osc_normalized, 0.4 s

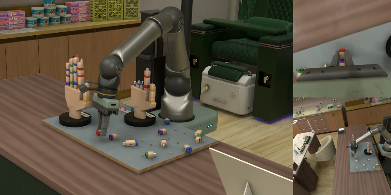R 215 -569 52, 0 -17 -98, -97 23 -4, 18. Base. Camera 1429 -1541 670, -68 66 -30, 69 72 3

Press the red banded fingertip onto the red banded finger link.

[-0.004, 0.130, 0.254, 0.166, -0.327, -0.269, 1.00, 0.000, 0.000, 0.000]
